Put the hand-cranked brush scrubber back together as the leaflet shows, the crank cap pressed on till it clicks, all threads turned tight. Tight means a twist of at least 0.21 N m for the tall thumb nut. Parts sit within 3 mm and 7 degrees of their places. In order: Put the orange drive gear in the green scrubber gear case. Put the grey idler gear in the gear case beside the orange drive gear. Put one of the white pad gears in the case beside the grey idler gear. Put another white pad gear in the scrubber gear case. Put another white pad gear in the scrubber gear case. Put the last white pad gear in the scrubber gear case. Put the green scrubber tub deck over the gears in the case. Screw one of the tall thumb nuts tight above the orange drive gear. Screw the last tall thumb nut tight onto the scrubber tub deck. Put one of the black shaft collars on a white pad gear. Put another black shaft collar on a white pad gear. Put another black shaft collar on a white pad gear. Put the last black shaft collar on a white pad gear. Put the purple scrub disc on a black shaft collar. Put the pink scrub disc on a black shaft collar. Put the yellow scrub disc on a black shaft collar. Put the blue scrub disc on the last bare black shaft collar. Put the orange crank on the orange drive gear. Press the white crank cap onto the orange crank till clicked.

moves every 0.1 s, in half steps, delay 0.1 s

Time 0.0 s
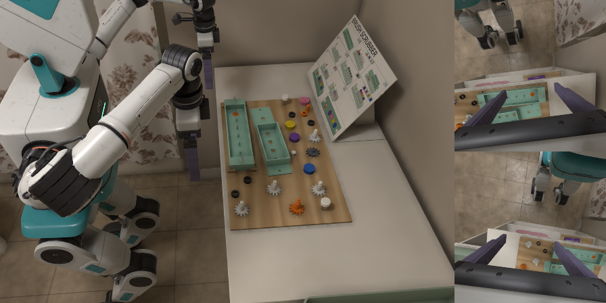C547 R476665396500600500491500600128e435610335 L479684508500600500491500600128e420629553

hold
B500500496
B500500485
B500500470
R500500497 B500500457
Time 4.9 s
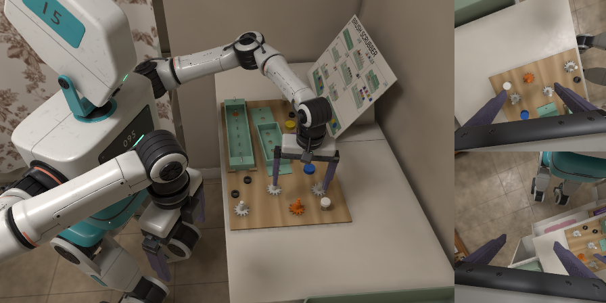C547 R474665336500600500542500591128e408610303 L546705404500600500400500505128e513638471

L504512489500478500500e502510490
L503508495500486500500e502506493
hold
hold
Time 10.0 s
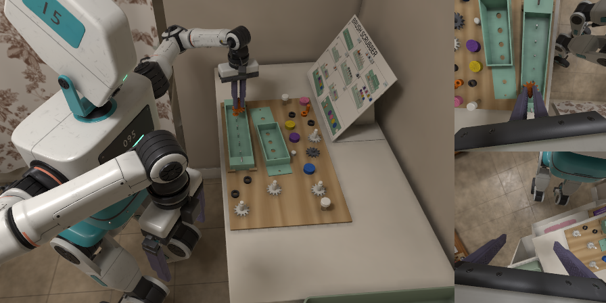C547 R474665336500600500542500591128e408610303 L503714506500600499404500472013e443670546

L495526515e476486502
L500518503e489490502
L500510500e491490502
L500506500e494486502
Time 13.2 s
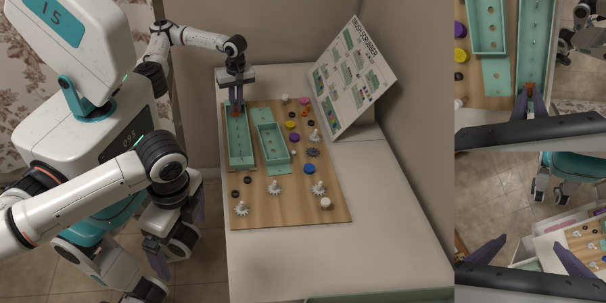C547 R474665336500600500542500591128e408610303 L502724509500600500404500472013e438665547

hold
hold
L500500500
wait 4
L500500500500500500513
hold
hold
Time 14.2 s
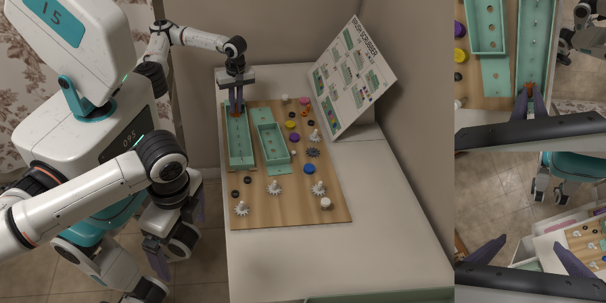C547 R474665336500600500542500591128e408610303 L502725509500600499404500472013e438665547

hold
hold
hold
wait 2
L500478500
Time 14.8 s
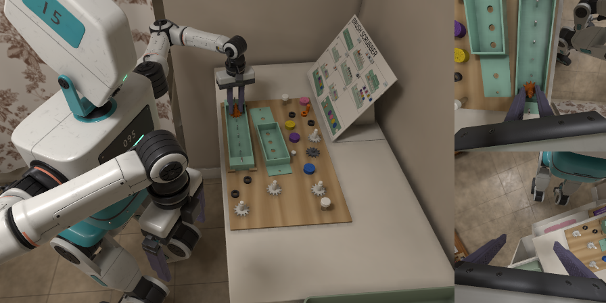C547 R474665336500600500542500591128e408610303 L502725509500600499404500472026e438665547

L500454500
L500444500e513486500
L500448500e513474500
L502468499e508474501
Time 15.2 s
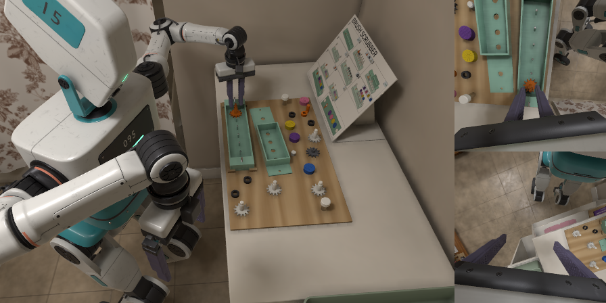C547 R474665336500600500542500591128e408610303 L502714509500600500404500472026e439662547

L506490495e510480502
L523500483500504500500
L545500466500506500508
L573500447500510500500
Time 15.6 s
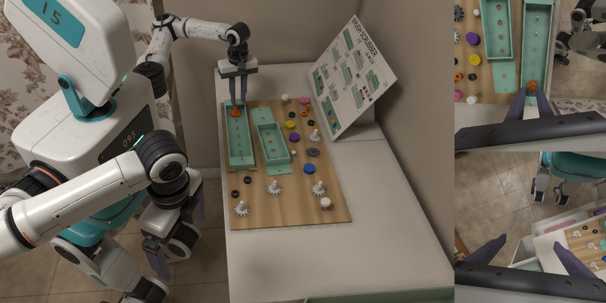C547 R474665336500600500542500591128e408610303 L507712505500600500403500474026e446659547

L594500432500512500500
L605500423500514500500
L607500421502514499500
L607500421500514497500
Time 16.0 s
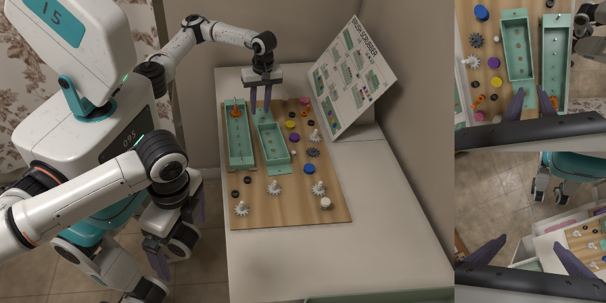C547 R474665336500600500542500591128e408610303 L529712489499600500401499484034e475659538

L608500423500514497500
Re500500500 L608502423500514497500e601498421
L608508423500514497500e592496413
L605522426500514497500e580502410
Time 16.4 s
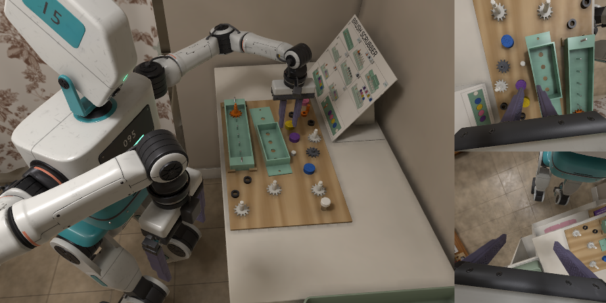C547 R474665336500600500542500591128e408610303 L549713473499600500400499493034e493659525

L596538433500512497500e566506411
L573538450500508497500
L546530471500506497500
L522520489
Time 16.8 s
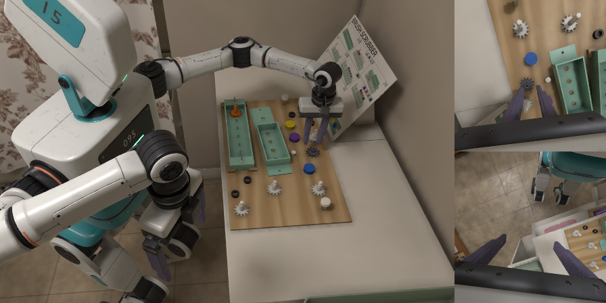C547 R474665336500600500542500591128e408610303 L568721459498600500400498501034e508661504

L508510501
L501504502
L501502502
L501502502
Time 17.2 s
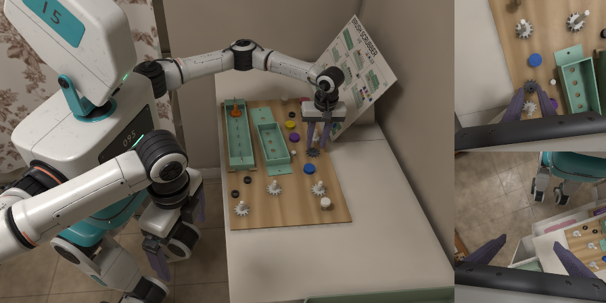C547 R474665336500600500542500591128e408610303 L569722459499600500400499502034e509661503

hold
hold
hold
L497510500500502500500
L494522500500504500500
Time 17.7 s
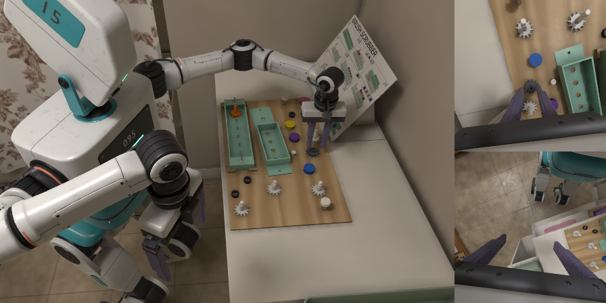C547 R474665336500600500542500591128e408610303 L569722459500600500400500502034e508661504

L494526500
L500524500499500498466
L500514500
L500506500500500500500
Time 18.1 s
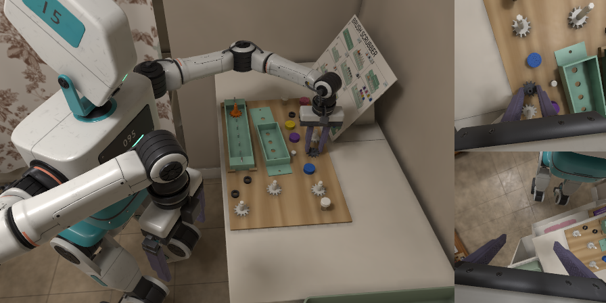C547 R474665336500600500542500591128e408610303 L568728459500600500400500503034e508663505

L500500500
hold
hold
hold
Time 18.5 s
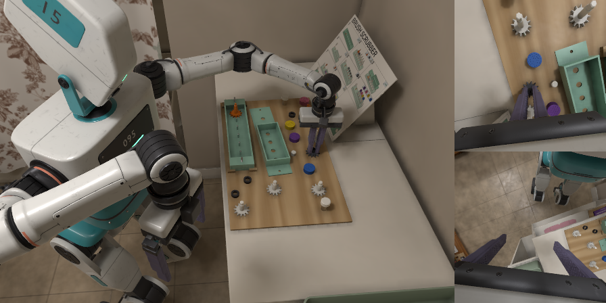C547 R474665336500600500542500591128e408610303 L568728459500600500400500503013e508663504

hold
L485476510
L463454521
L433446539500498500500
L408454553501496502500
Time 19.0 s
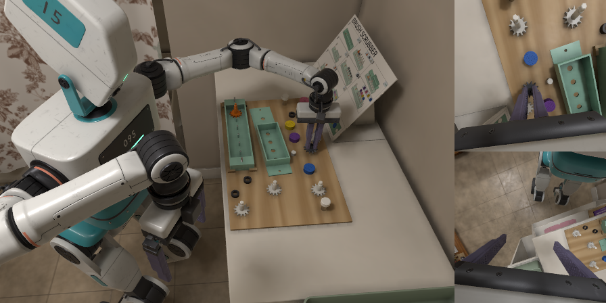C547 R474665336500600500542500591128e408610303 L564723461501600500400501503013e506662509

L392472564500494503500
L384492568500494503500
L383502569500494503500
L384502568
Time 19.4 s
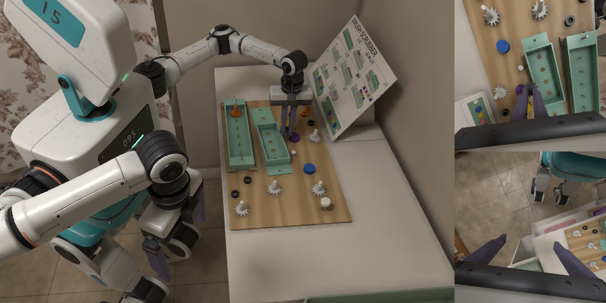C547 R474665336500600500542500591128e408610303 L539717477502600500400502499013e484659533

L384500568501496504500
L384500568501494504500e380494553
L393500563500494503500e378500542
L408502553e387504528
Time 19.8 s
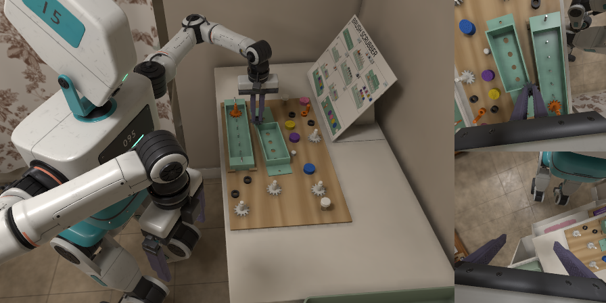C547 R474665336500600500542500591128e408610303 L515717492501600501400501495013e457658545

L438504535500498503500e422500514
L464510520500498503500
L485518507
L495522504
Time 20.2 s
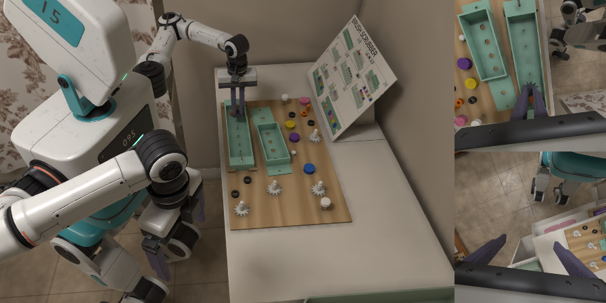C547 R474665336500600500542500591128e408610303 L503718498501600500400501493013e445658547

hold
L500504500
hold
hold
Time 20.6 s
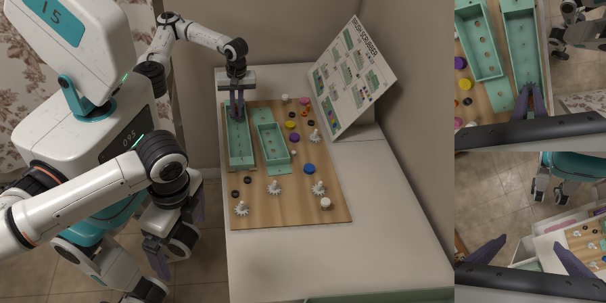C547 R474665336500600500542500591128e408610303 L503720499500600500400500493013e445658547

hold
L500504500
L502508499
L502510499
L502510499
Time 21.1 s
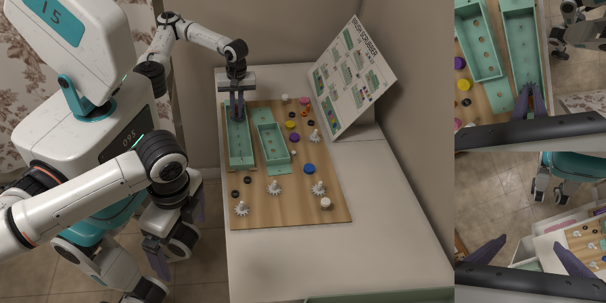C547 R474665336500600500542500591128e408610303 L503722499500600500400500493013e445658547

L500512500
L500512500
L500510500
L500510500
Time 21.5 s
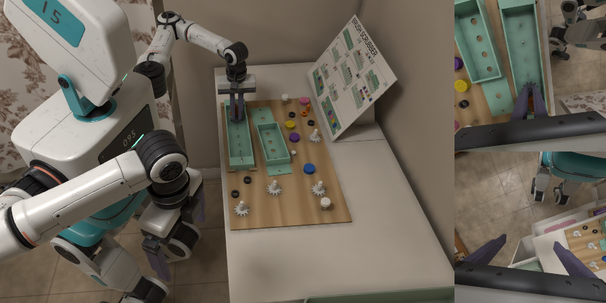C547 R474665336500600500542500591128e408610303 L503724499500600500400500493013e445657547

L500510500
L500510500
hold
hold
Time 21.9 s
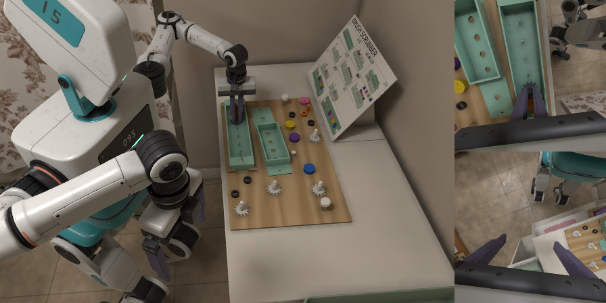C547 R474665336500600500542500591128e408610303 L503726499500600500400500493013e445657547

hold
L500502500500500500513
hold
hold
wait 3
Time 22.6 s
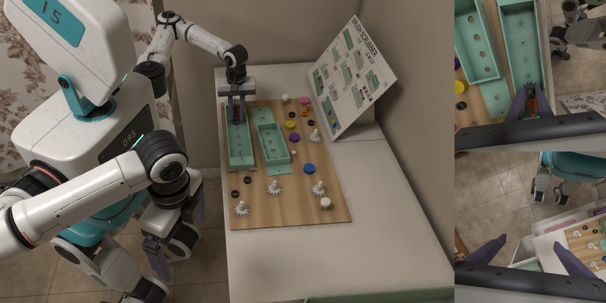C547 R474665336500600500542500591128e408610303 L503726499500600500400500493026e445657547

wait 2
L500476500
L503452500
L516442494
L533446490500498503508
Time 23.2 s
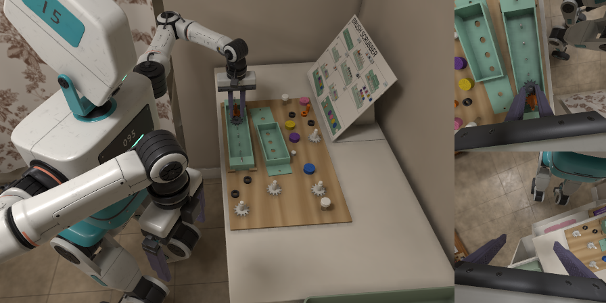C547 R474665336500600500542500591128e408610303 L504718498501600500400501493026e447657547

L565466481500496503500
L591488471500496500500
L608500465500496500500
L617502465502496499500
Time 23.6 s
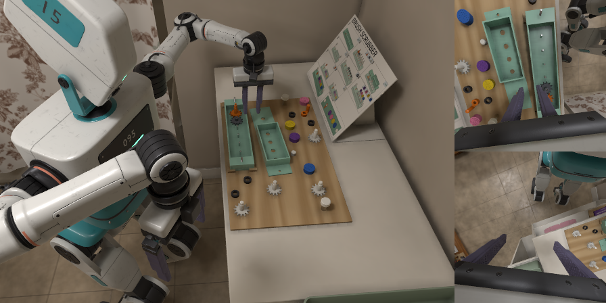C547 R474665336500600500542500591128e408610303 L519713493499600500400499491034e461657544

L619502463502494499500
L619502463
L620502465500496497500
Re498500501 L620502465500494497500e585498427
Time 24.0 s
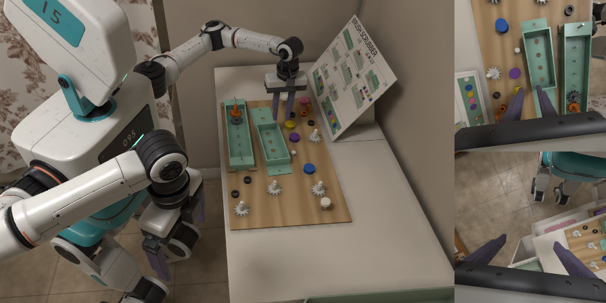C547 R474665336500600500542500591128e408610303 L545713485498600500401498487034e485659532

L614500467502494496500
L604498471502496496500
L577506479
L549512487502498496500
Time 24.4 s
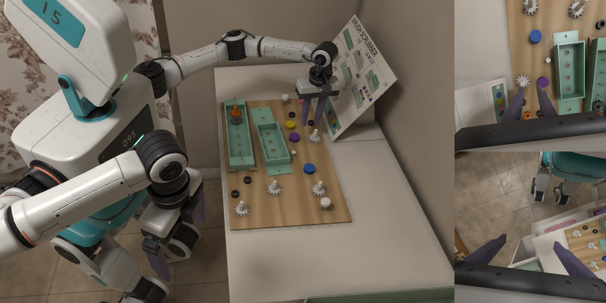C547 R474665336500600500542500591128e408610303 L569714477498600499401498484034e504659511

L524512495
L508508501
L503506503
hold
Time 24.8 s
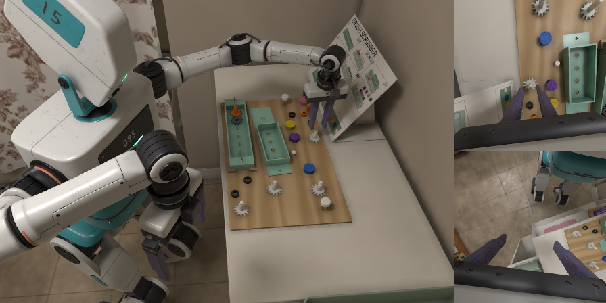C547 R474665336500600500542500591128e408610303 L572716476499600500401499483034e506659508

hold
hold
L498510501
L497522500500502500500
L497536500
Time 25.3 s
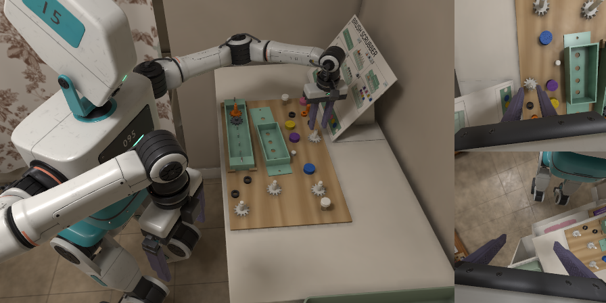C547 R474665336500600500542500591128e408610303 L572717476500600500401500483034e506660509

L500542500
L500538500
L500526500499500498466
L500514500
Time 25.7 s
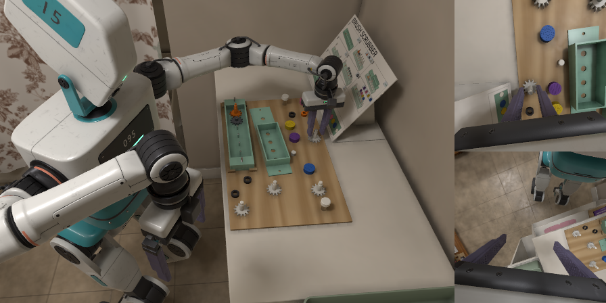C547 R474665336500600500542500591128e408610303 L572726476500600500401500484034e505663510

hold
hold
hold
hold
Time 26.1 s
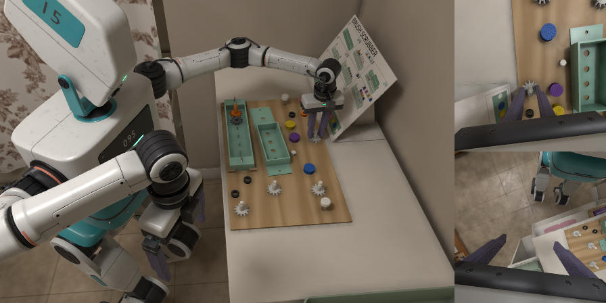C547 R474665336500600500542500591128e408610303 L572727476500600500401500484013e505663510

hold
hold
L490476501
L476454505
L445446510500504500500
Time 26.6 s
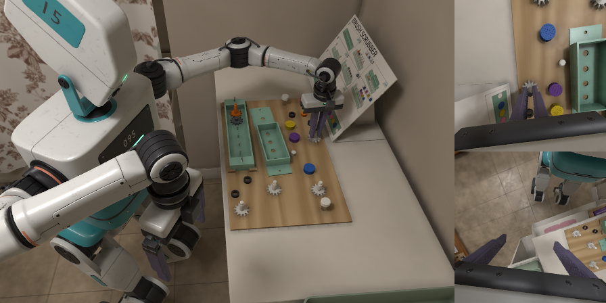C547 R474665336500600500542500591128e408610303 L571723476500600500401500484013e503662512

L412454515500506503500
L389472519500506503500
L377490519500506503500
L372500520500508503500
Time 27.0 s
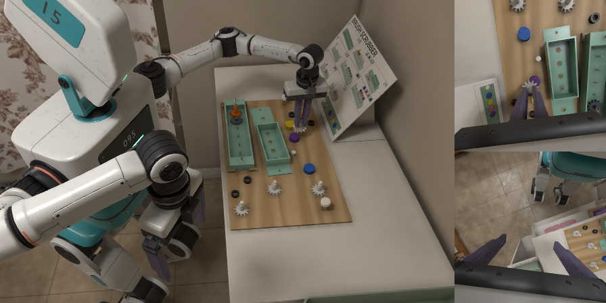C547 R474665336500600500542500591128e408610303 L551715480501600500401501488013e490660528

L371502522498508504500
L369502520498506504500
L372500520500506503500
L382500520500506503500e411494537
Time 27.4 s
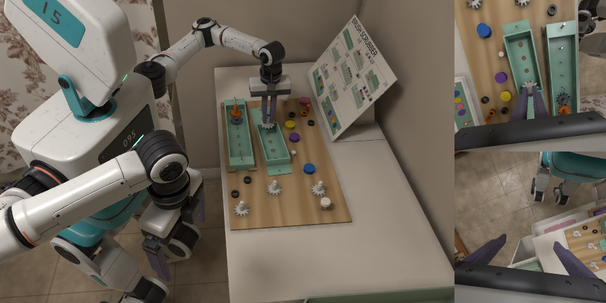C547 R474665336500600500542500591128e408610303 L523715485502600500400502493013e469658541

L398502517498506504500e417498526
L431504509498504504500e445502516
L463508506500502503500
L486516502
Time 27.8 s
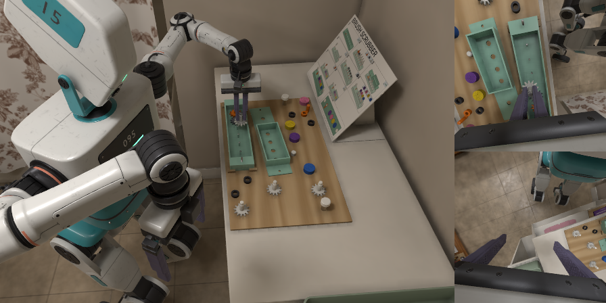C547 R474665336500600500542500591128e408610303 L506715488501600500400501497013e457658545

L496522501
L500514500
L500504500
hold
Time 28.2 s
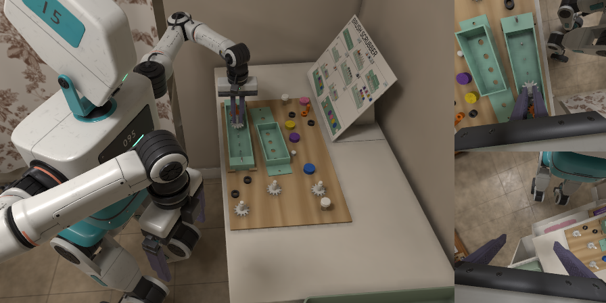C547 R474665336500600500542500591128e408610303 L504719488500600500400500497013e455658545

L500500500
hold
L500504500
L500510500
L500512500
L500510500
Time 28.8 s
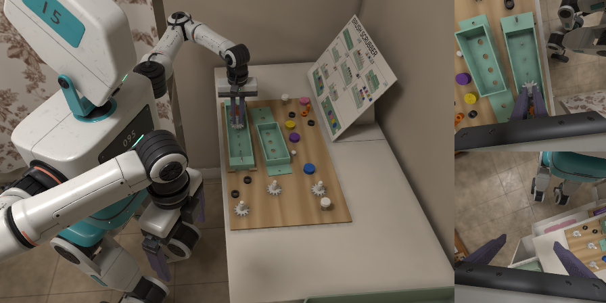C547 R474665336500600500542500591128e408610303 L504720488500600500400500497013e455657545

L502510499
L502512499
L500512500
L500510500
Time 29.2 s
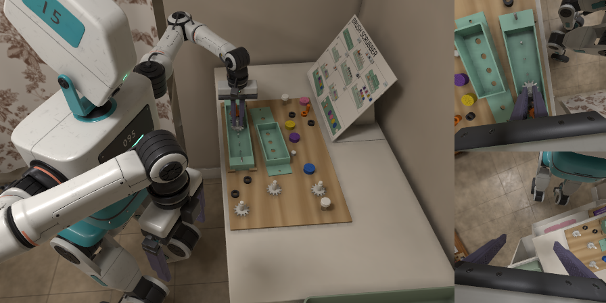C547 R474665336500600500542500591128e408610303 L504723488500600500400500497013e455657545

L500510500
L500510500
L500506500
hold
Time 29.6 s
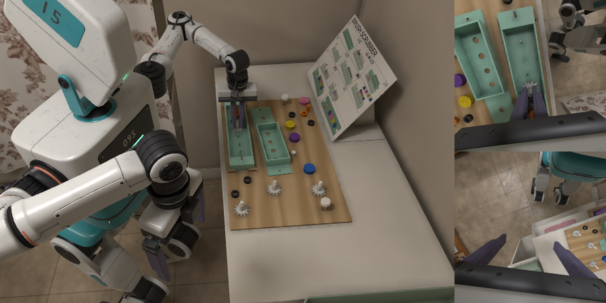C547 R474665336500600500542500591128e408610303 L504725488500600500400500497013e455657545

hold
L500500500
hold
hold
hold
L500500500500500500513
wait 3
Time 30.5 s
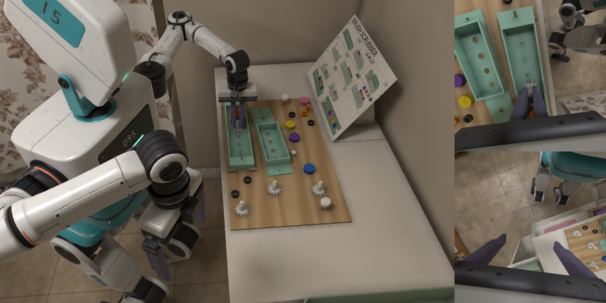C547 R474665336500600500542500591128e408610303 L504725488500600500400500497026e455657545

hold
hold
L500478500
L500456500
L502448499
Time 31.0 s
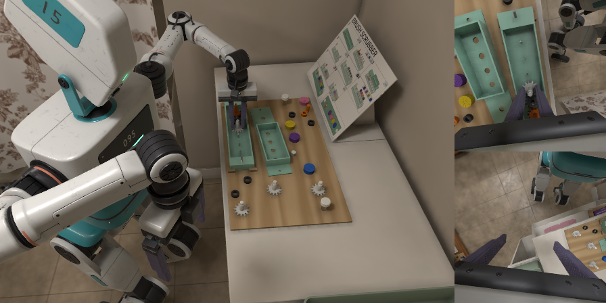C547 R474665336500600500542500591128e408610303 L504723488500600500400500497026e455657545

L503454495
L510472478
L517492456501498502508
L531500429
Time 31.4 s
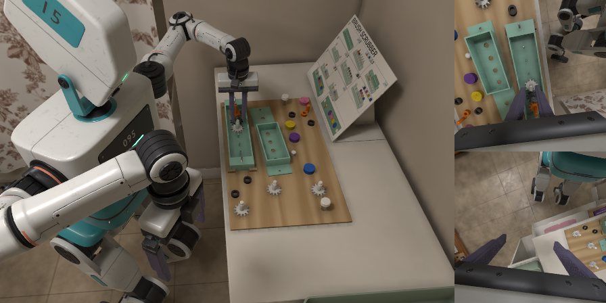C547 R474665336500600500542500591128e408610303 L505713485500600500400500497026e462657543

L542502405500498500500
L546502391499496498500
L547500389499496498500
L547500389500496500500e607504413
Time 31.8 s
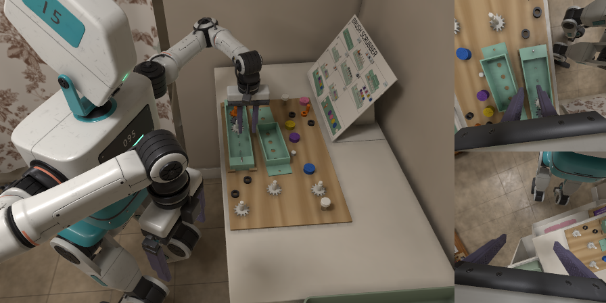C547 R474665336500600500542500591128e408610303 L514714464499600500400500494034e488660529

L547500389500496500500e595500408
L547500389500496497500e581498404
L548500390
L547500396499496498500
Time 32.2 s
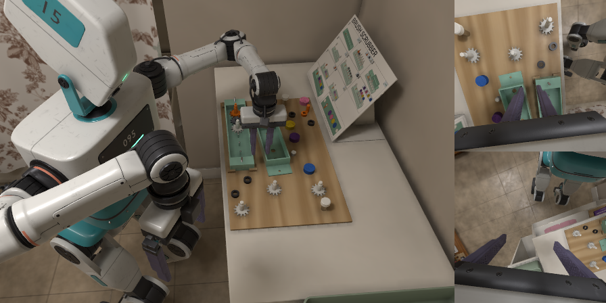C547 R474665336500600500542500591128e408610303 L524714439499600501400499491034e507660507

L541502407
L531506431497498497500
L519510457
L511512482
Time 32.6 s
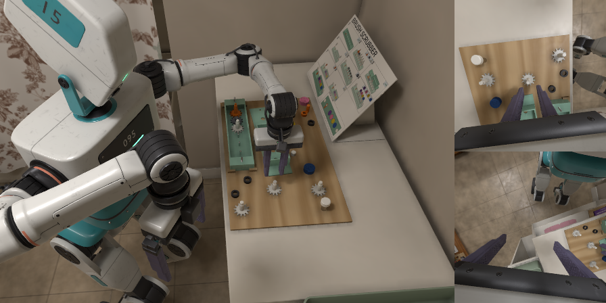C547 R474665336500600500542500591128e408610303 L531714421499600501401499489034e513660492

L505508496
L500504500
L500502500
hold
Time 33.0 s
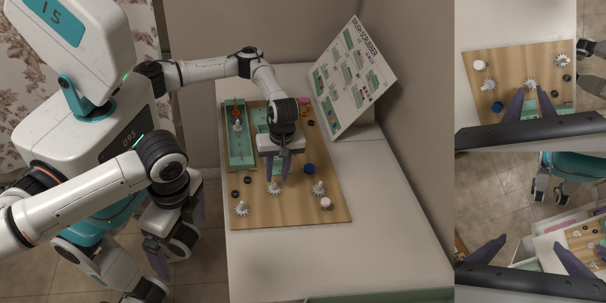C547 R474665336500600500542500591128e408610303 L532716420500600500401500489034e513661491

hold
hold
L498510501
L497522500500502500500
L498536501
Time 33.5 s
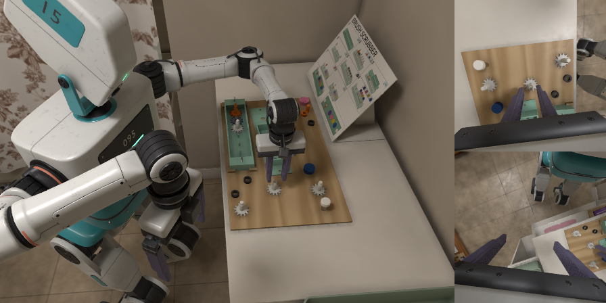C547 R474665336500600500542500591128e408610303 L531718420500600500401500490034e513662492

L500544500
L500538500
L500526500500500500466
L500512500
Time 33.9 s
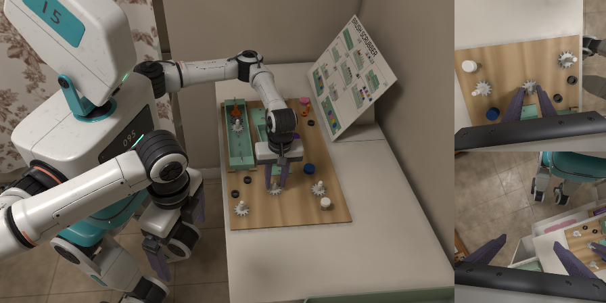C547 R474665336500600500542500591128e408610303 L531726420500600500400500490034e513665492

L500504500
hold
hold
hold
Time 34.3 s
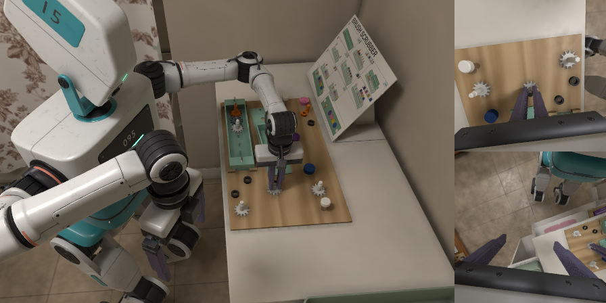C547 R474665336500600500542500591128e408610303 L531727420500600500400500490013e513665492

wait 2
L495478512
L487454527
L475446551
L466454574
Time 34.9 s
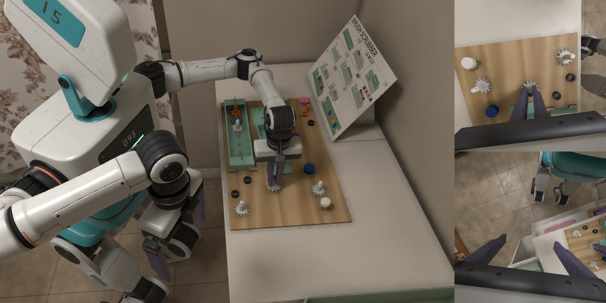C547 R474665336500600500542500591128e408610303 L529720424501600500400501490013e511662498

L458472592500502503500
L451490600
L450500601501502502500
L450500601
